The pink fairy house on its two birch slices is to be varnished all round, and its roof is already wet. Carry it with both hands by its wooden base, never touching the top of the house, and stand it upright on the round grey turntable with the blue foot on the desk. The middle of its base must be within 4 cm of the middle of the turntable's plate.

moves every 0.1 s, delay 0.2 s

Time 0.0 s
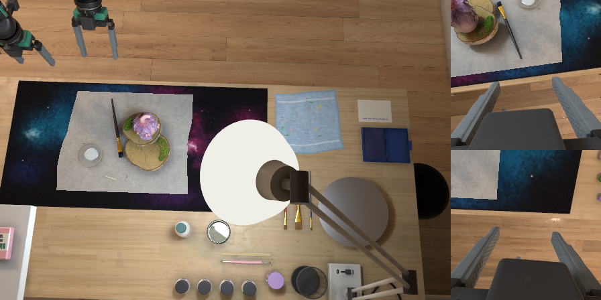C575 R366767387500600500400500509080e342663423 L412766390496588452400500509080e419675468

hold
B498503501
B494511505
B489523509
B483534513
B478543517
B475549520
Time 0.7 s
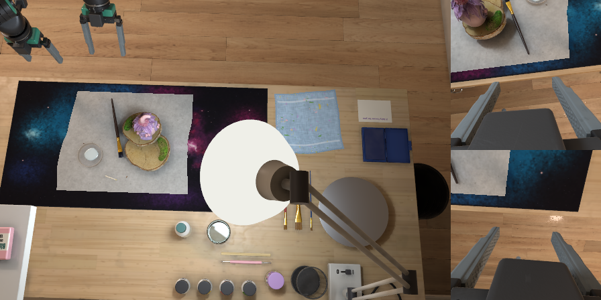C575 R374767389500600500400500507080e348663425 L419766394497588452400500507080e423675471

B472554522
B471556523
B471556523
B472554522
B474550520
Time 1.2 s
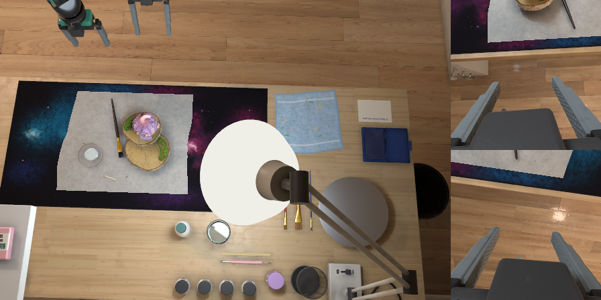C575 R409767403500600500400500499080e378663435 L453766411500588452400500499080e450675487

B478543517
B483534513
B488523509
B493512505
hold
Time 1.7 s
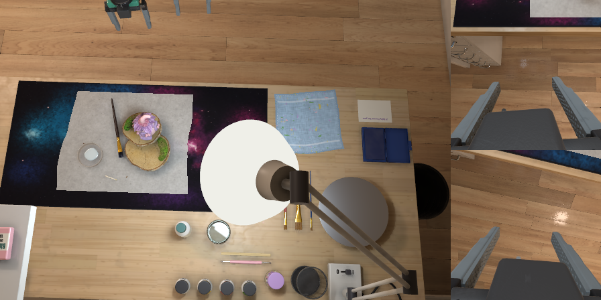C575 R436767416500600500400500493080e405663447 L481766427503588452400500493080e474675504

hold
hold
hold
hold
R501501490493499500500 L502494492495500497500
R502502479485497499500 L503488485491500495500
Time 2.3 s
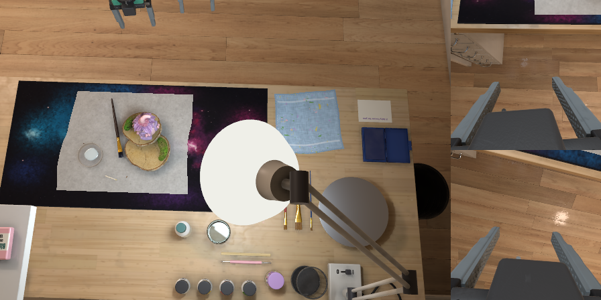C575 R438767417500600500400500492080e408663449 L482766428504588452400500492080e476675506

R502500472479496498500 L501483478486501494500
R501498469476496498500 L498480475484502495500
R500494468475496498500 L494479474483504497500
R499491468475496498500 L490478474482505499500
R497487469475496498500 L487479474482506501500
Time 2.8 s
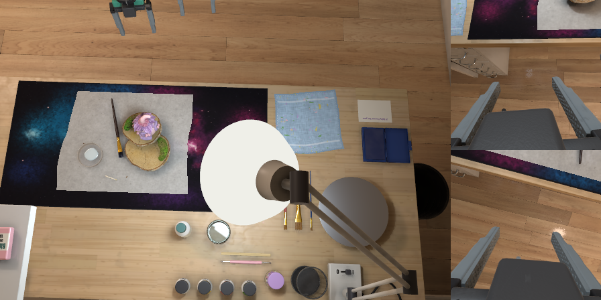C575 R438767410502598482401500489080e405666453 L483762422508581442400505493080e478675507

R496484469475495498500 L486479474482506502500
R494480469474495497500 L487479474482506502500
R493478469474494497500 L488478475481506503500
R493475470475494496500 L490477474481505503500
R493473470476493495500 L492475474480505503500
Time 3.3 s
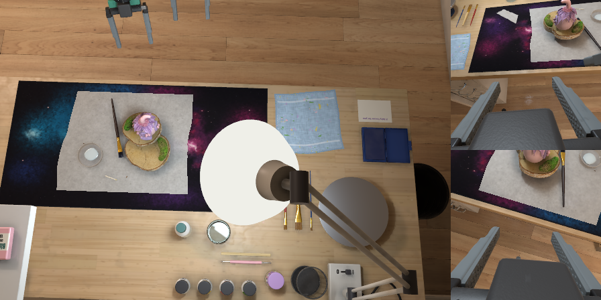C575 R437762397506587451401498484080e399671461 L478754412503565424400503499080e478675507

R494471471477491493500 L494472472480506503500
R495469473479489492500 L495470471480506502500
R495468474481487490500 L494467469482508502500
R495467474483486488500 L492465467483509501500
R493465473484485487500 L489464465486512501500
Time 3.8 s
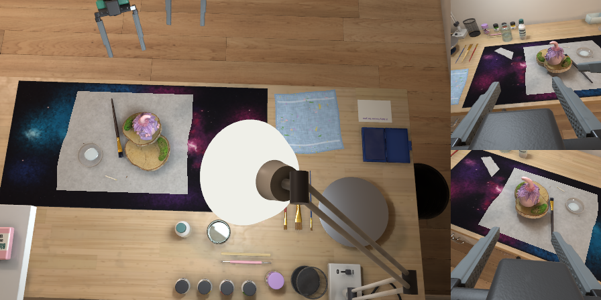C575 R435752385518566427403498474080e391674467 L475744401495543410400500506080e477676502

R491459471484485487500 L487464464489514500500
R488454470484485487500 L487462462492516499500
R485448467484485488500 L487461460494518497500
R484446467485483490500 L488458459497520496500
R485445467488482494500 L490456458499522496500
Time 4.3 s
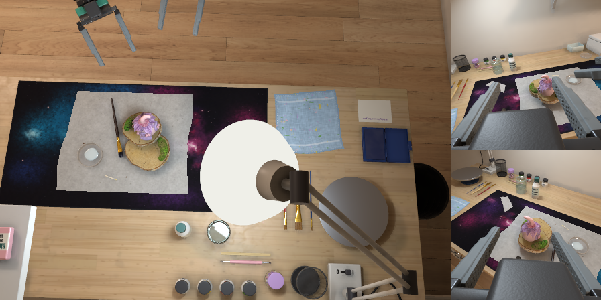C575 R432738374542544421411506456080e384676468 L471729388479525405402501522080e477677494

R487447469492481498500 L492455460503523496500
R488450471496480502500 L494456463506524495500
R487452474500481505500 L494457466509523494500
R484452475503482508500 L494458468511521493500
R481450476506483512500 L494458468513519492500
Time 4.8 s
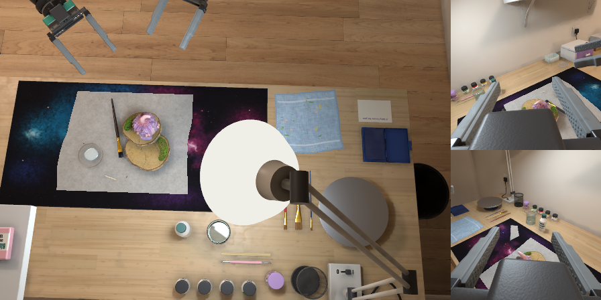C575 R427716361564528428425505434080e380674460 L466711371453525415413506550080e480676479

R478448475508484515500 L493456466515517490500
R477446476510486517500 L493455465516515488500
R477445477511487518500 L493453466517514487500
R479445479511488519500 L494452469517512487500
R481447481511489518500 L495452474516511487500
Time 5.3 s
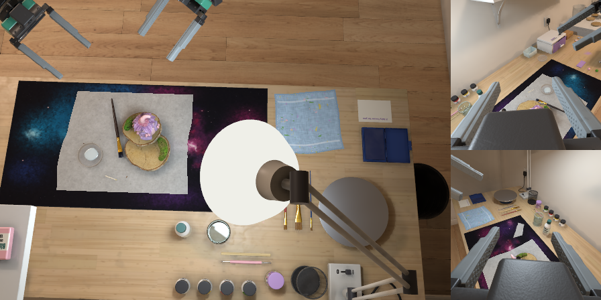C575 R420696351574542447442500419080e376667444 L463694358437544436430505571080e487669456

R487461487509493514500 L496464483512508490500
R493477493 L498479491
hold
hold
R500499499500499500500
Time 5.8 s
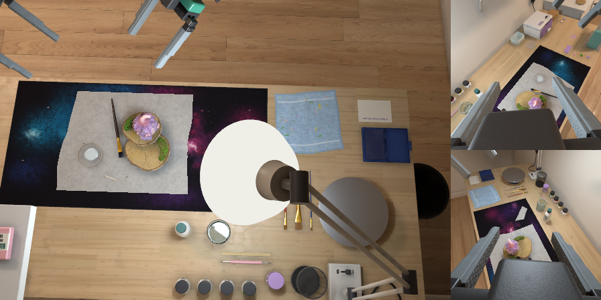C575 R413679345568563463452500412080e374653426 L461679349438564454441500581080e489653434

hold
R500500500
hold
hold
hold
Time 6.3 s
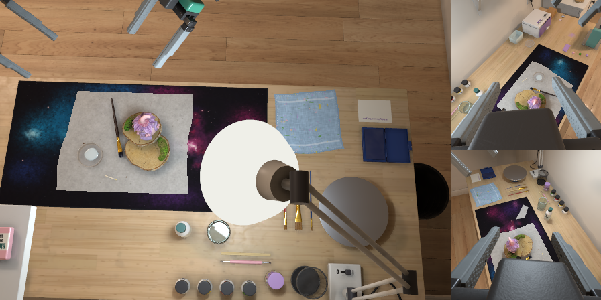C575 R413678345568564464453500412080e374652425 L461678349438564455441500581080e489652433

L499500499
hold
hold
L500500500
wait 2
R500501500 L500501500
R500503500e500503500 L500503500e500504500
R500507500e500507500 L500507500e500507500
R500511500e500512500 L500512500e500512500
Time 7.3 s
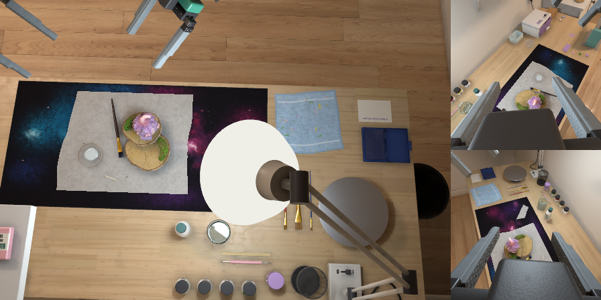C575 R413678345568564464453500412080e374652425 L461678348438564455441500581080e489652433

R500515500e500516500 L500516500e500516500
R500520500e500521500 L500520500e500521500
R500525500e500525500 L500524500e500525500
R500529500e500528500 L500529500e500528501
R500533500e500530501 L500533500e500530501
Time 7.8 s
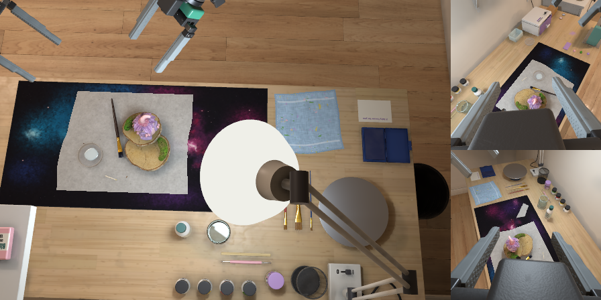C575 R413684345568564464453500412080e374657425 L461684348438564455441500581080e489656433

R500535500e500531501 L500535500e500531502
R500534500e500531501 L500534500e500531501
R500531500e500530500 L500531500e500530501
R500529500e500529500 L500530500e500530500
R500530500e500529500 L500530500e500530501
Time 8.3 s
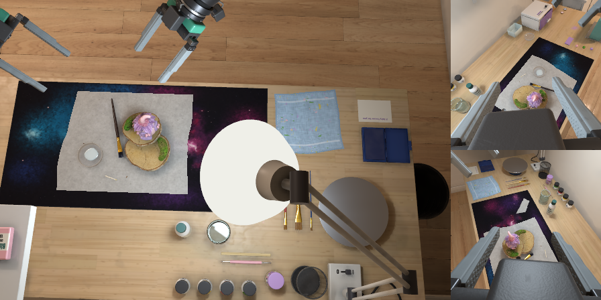C575 R413697345568564464453500412080e374668425 L461697348438564455441500581080e489668434

R500529500e500529500 L500529500e500529500
R500529500e500529500 L500529500e500529500
R500529500e500529500 L500530500e500529500
R500529500e500529500 L500529500e500529500
R500528500e500529500 L500528500e500529500
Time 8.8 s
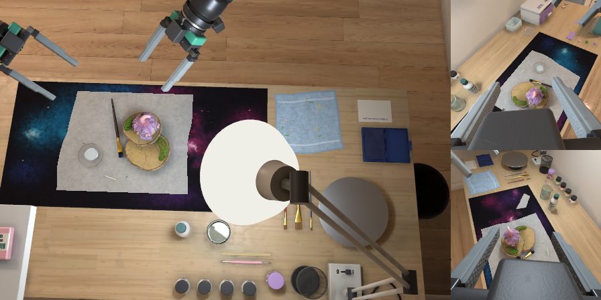C575 R413708345568564464453500412080e374680425 L461708348438564455441500581080e489680434

R500529500e500529500 L500529500e500529500
R500528500e500529500 L500528500e500529500
R500530500e500529500 L500530500e500529500
R500529500e500529500 L500529500e500529500
R500529500e500529500 L500529500e500529500
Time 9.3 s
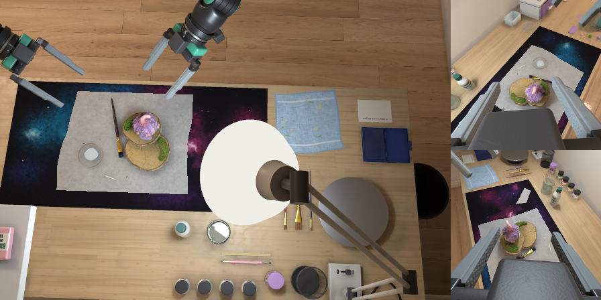C575 R413720345568564464453500412080e374691425 L461720348438564455441500581080e489691434

R500528500e500529500 L500528500e500529500
R500529500e500529500 L500529500e500529500
R500528500e500529500 L500528500e500529500
R500530500e500529500 L500530500e500529500
R500529500e500529500 L500529500e500529500
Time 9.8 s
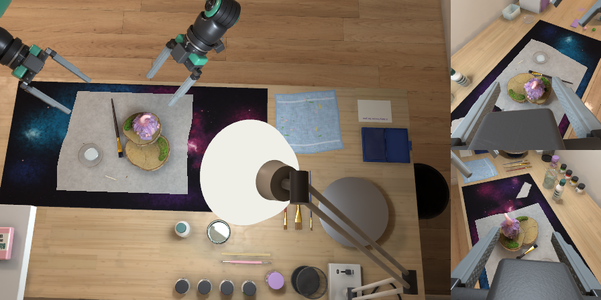C575 R413731345568564464453500412080e374703425 L461731348438564455441500581080e489702434

R500530500e500529500 L500529500e500529500
R500528500e500529500 L500528500e500529500
R500528500e500529500 L500528500e500529500
R500528500e500529500 L500529500e500529500
R500528500e500529500 L500529500e500529500
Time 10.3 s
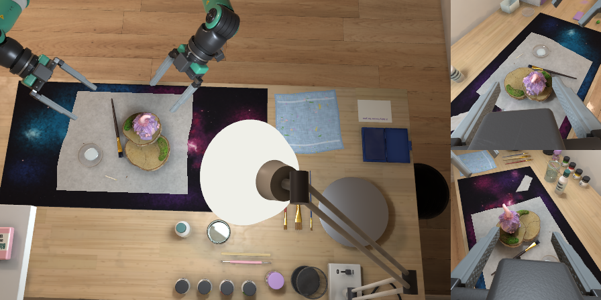C575 R413742345568564464453500412080e374714425 L461743348438564455441500581080e489714434

R500528500e500529500 L500528500e500529500
R500529500e500529500 L500529500e500529500
R500529499e500529500 L500529500e500529500
R500530500e500529500 L500530500e500530500
R500530500e500529500 L500530500e500530500
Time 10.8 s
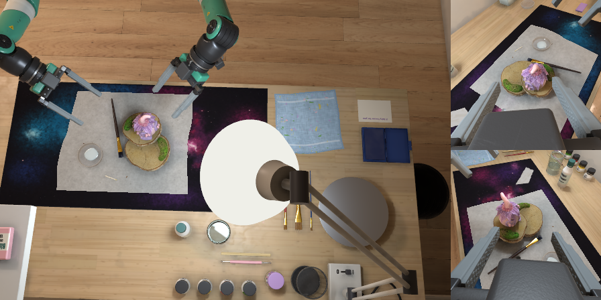C575 R413754345568564464453500412080e374725425 L461754348438564455441500581080e489725434

R500529500e500529500 L500529500e500529500
R500529500e500529500 L500529500e500529500
R500527500e500529500 L500527500e500529500
R500525500e500528499 L500525500e500529499
R500521500e500526499 L500521500e500526499
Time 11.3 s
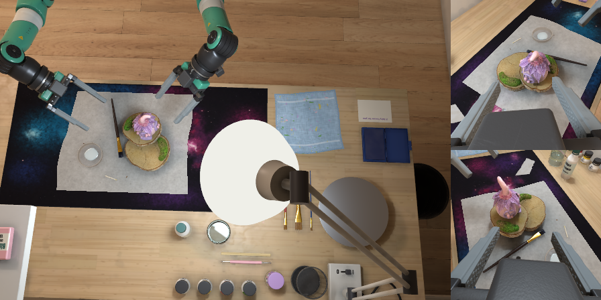C575 R413765345568564464453500412080e374737425 L461765348438564455441500581080e489737434

R500517500e500521499 L500517500e500521499
R500513500e500514500 L500512500e500514500
Re500508500 Le500508500
L500504500
hold
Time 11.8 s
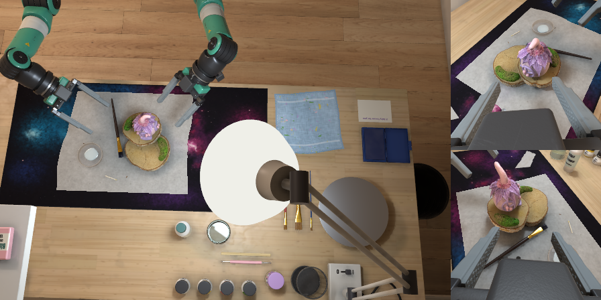C575 R413772345568564464453500412080e374746425 L461772349438564455441500581080e489746433

hold
hold
R503508501 L500508501
R506516502 L499517501
R512527504 L497528502
R516535504 L494535502
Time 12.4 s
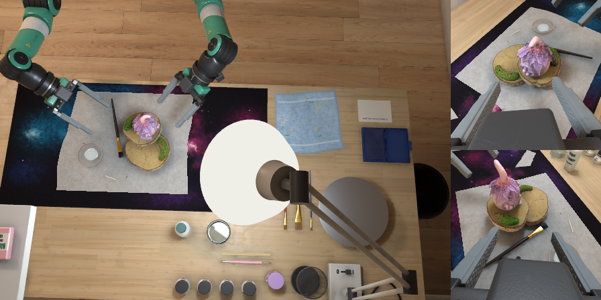C575 R413773345568564464453500412080e374747425 L461773348438564455441500581080e489747433

R521539505 L488538502
R524538505 L483538501
R525532504 L480532500
R525525503500501501500 L478524499
R522516502 L480515499
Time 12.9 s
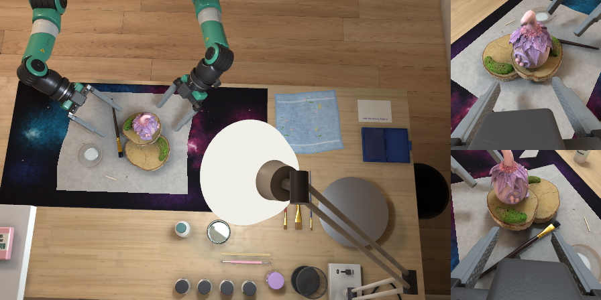C575 R419786346568564464453500412080e377750428 L458786349438564455442500581080e487750436

R520510502 L482509499
R515505502 L486505499
R512503501 L488502499
R509501501500499500500 L491501499
R508500501500499500497 L492500500500501500497
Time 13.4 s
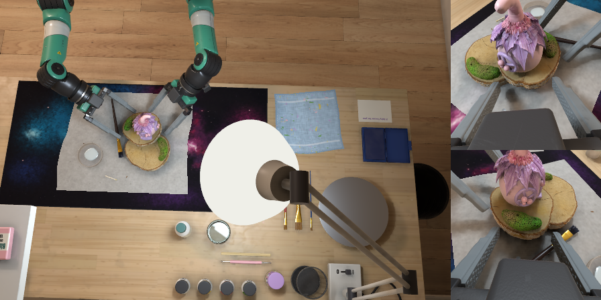C575 R428793347567565464453500412080e381752429 L450793349438564455441500581080e483751436

R507500501 L494500500
R505500500500499500500 L495500500500502500500
R505500501 L495500500
R505500501500498499497 L495500500500502501506
hold
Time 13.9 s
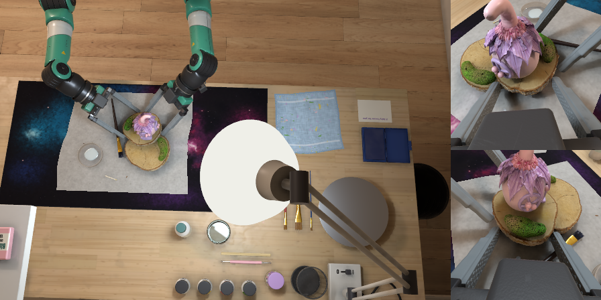C575 R430793347567565464453500412079e383751429 L448793349438565456442500581080e482751436

hold
hold
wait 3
R505494501 L495494501
R505487502 L495486501
R505473501 L495473500
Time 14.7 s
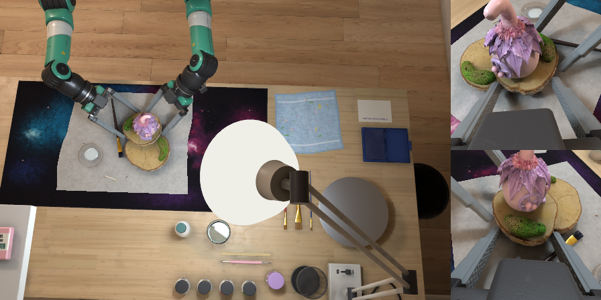C575 R430793347567565464453500412079e383751429 L448793348438565456442500581079e482750436

R505462500 L495461500499501501500
R505453500 L494453499
R505452501 L494451500
R504458501 L494458500
R505468501 L495468500
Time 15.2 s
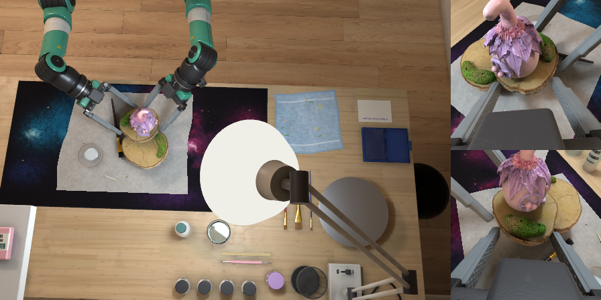C575 R430781347567565464453500412079e383751428 L448781349438565455442500581079e482750435

R505480501 L495480500
L495489500
hold
hold
hold
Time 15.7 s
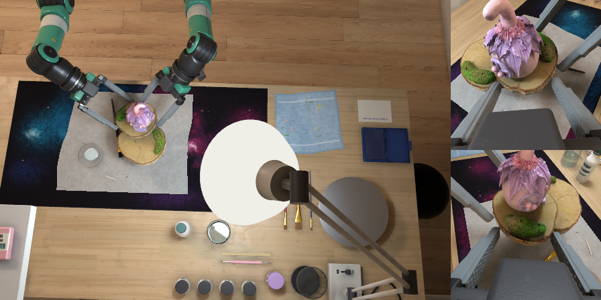C575 R430771347567565464453500412079e383748426 L448771349438565455442500581078e482748433

hold
B500501500
B502505499
B503512498
B505519498
B506526498
B508532497
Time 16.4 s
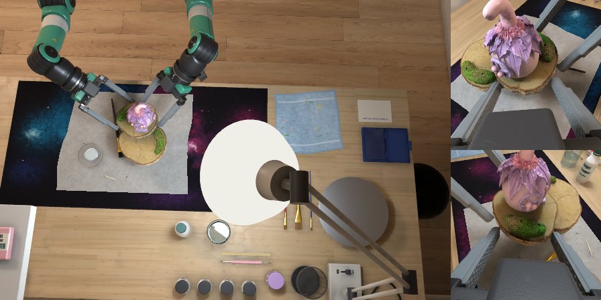C575 R432771347567565464453500412079e385748426 L450771348438565456442500581078e485748433

B510537496
B511542495
B512548494
B513553494
B514556494
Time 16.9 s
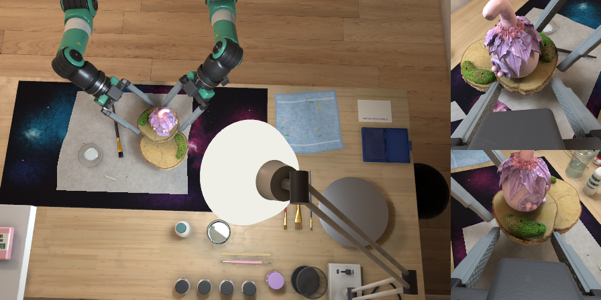C575 R448771343566565463452500413079e402748423 L466771345438565456443500582078e502748429

B516560493
B517563493
B517566493
B517568493
R505499501 B518570492
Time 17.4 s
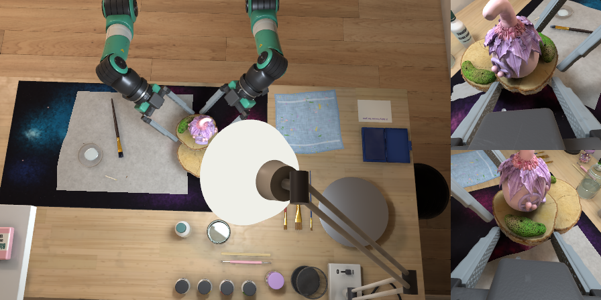C575 R477771337566565462449500414079e433748418 L494771338437565458445500583078e532748421

B518571492
B518571492
B518570492
B518570492
B518568492
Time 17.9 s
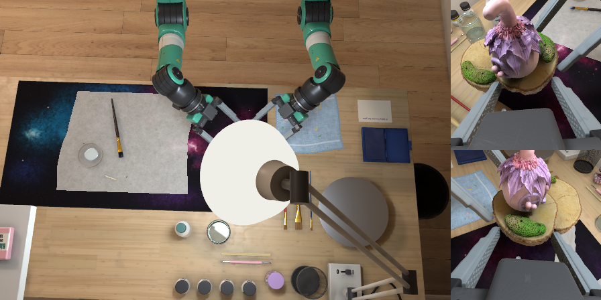C575 R511771329564565460447500415079e469748411 L529771329435565460447500585078e569748411

B517566493
B516563493
B516560493
B515557494
B513553494
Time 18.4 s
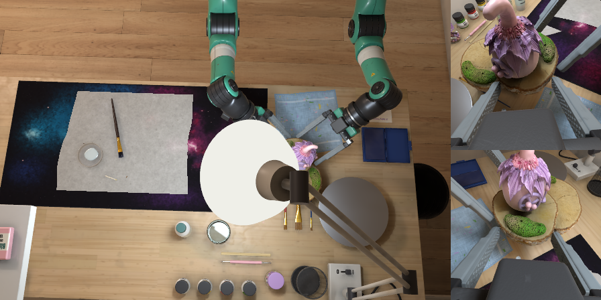C575 R544771320563565458445500417079e504748403 L562771319434565462450500586078e604748400

B512548495
B511542495
B509536496
B508531497
B506525497
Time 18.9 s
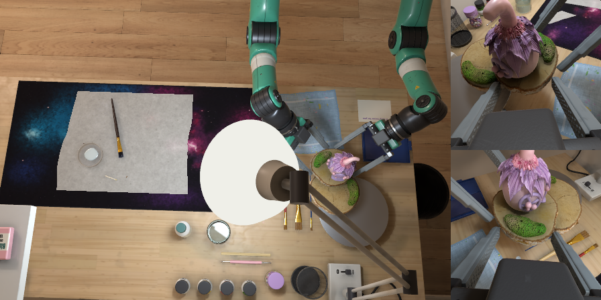C575 R568771312562565457443500418079e530748396 L586771311433565463452500588078e630748391

B502519498
B500513499
hold
hold
hold
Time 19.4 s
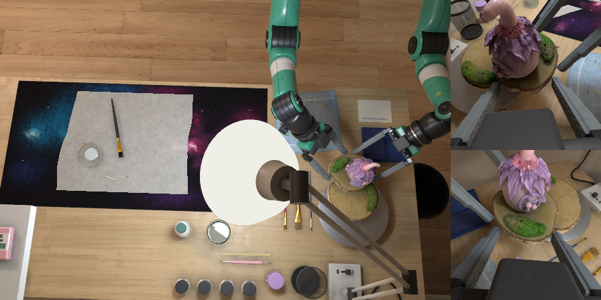C575 R579771309562565456442500419079e542748393 L597771308433565464452500588078e642748388

hold
hold
hold
hold
R508499492 L498499493
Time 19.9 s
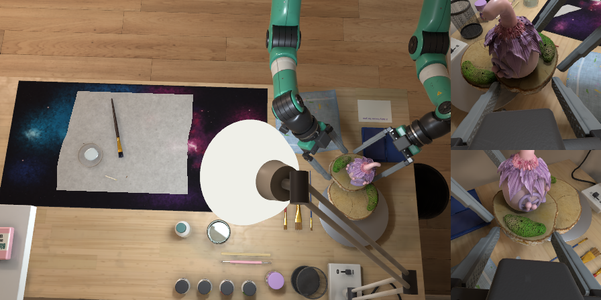C575 R579771309562565456442500419079e542748393 L597771308433565464452500588078e642748388

R511501484 L501500484
R515505472 L504504472
R516510466 L506510466
R515515471 L505515471
R513518479499499500500 L502518480
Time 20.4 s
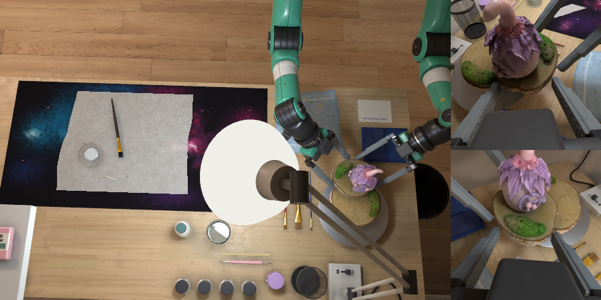C575 R581772304562565456442500418079e543745390 L599772303433565464453500588078e643744385

R509517489 L499517489
R507515495 L497515495
R506511498 L496511498
R506508499 L495508499
hold
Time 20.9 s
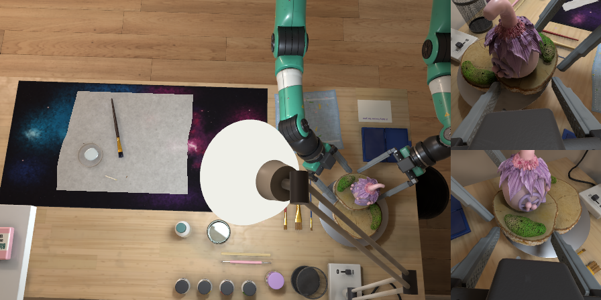C575 R583779297562565456442500418079e544737384 L601779296433565464453500588078e644735378

hold
hold
hold
R502500501 L498500501500500501510
R498500501500500499500 L502500501500499501500
R493500502 L507500501
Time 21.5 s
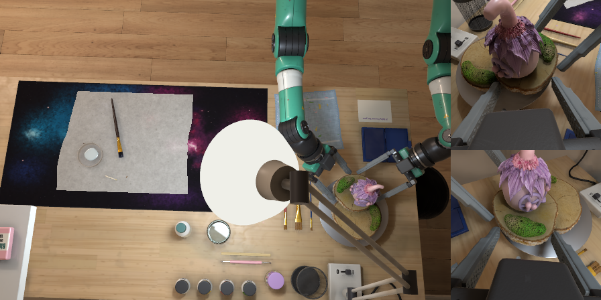C575 R584780296562565456442499418079e544736384 L601780296433565464453501588078e644735378

R486499503 L513499502
R478496507500501500503 L522495506
R474491513 L527491511
R474485523 L529484520
R476479532 L528480529
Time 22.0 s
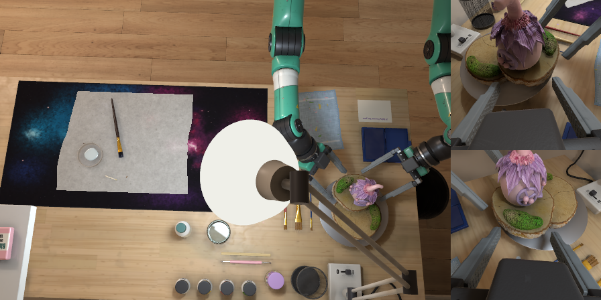C575 R579779298562565455442500419076e543738385 L606779296433564463452500588080e646737379

R481476536 L522476534
R486476537 L517476535
R492479531 L511479530
R495483524 L507483524
R498489515 L504489515
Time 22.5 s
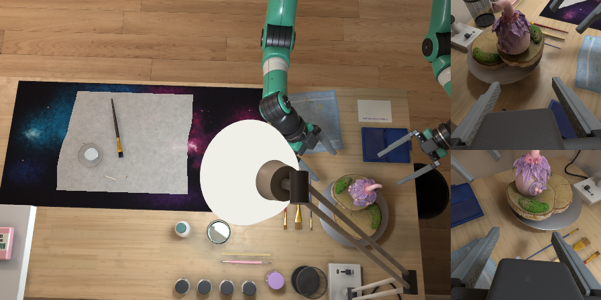C575 R571771310561565455441499419080e539748394 L615771307433564463452501588080e651747387

hold
L500498503
R500499501
hold
hold
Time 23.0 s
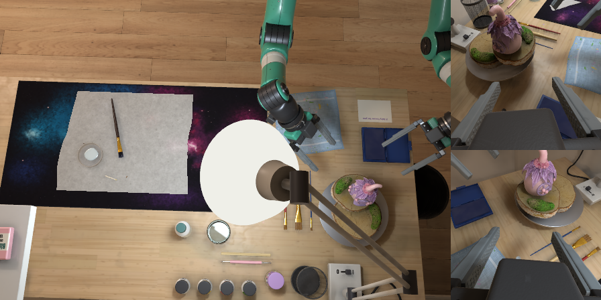C575 R570768315562565455441500419080e538751397 L617768312433564463452500588080e652750390

L500500500
hold
hold
hold
hold
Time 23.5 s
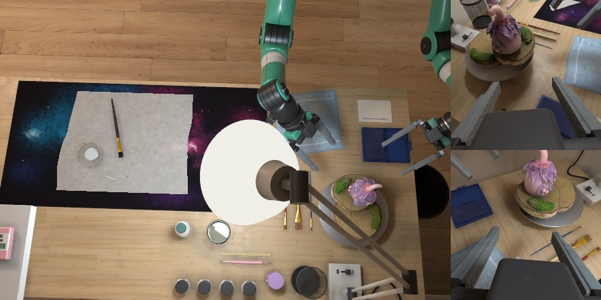C575 R570768315562565455441500419080e538751397 L617768312433564463452500588080e652750390

hold
hold
hold
hold
hold
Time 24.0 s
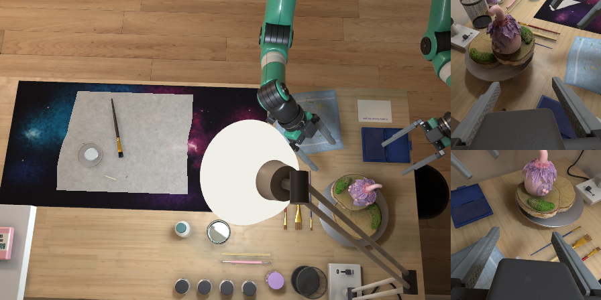C575 R570768315562565455441500419080e538751397 L617768312433564463452500588080e652750390

done
